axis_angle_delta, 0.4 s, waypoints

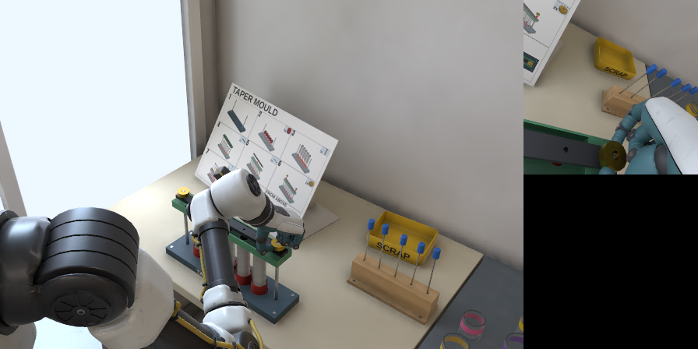R 428 -451 950, 1 1 -100, 41 -91 0, 13, tips 17 27 106, 18 65 107, 7 45 63, -10 42 56, -22 41 51. Base. Camera -426 -314 1729, 82 -10 -56, -11 -99 1

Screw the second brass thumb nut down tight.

position: 0.0 0.0 0.0; rotation: -0.03 0.05 -1.00 15.1; gripper: 1.8; thumb: 0.0 -0.4 0.1; index: 0.0 0.4 0.0; middle: 0.0 0.0 0.0; ring: 0.0 -0.1 0.0; little: 0.0 0.0 0.0
base: 0.0 0.0 0.0
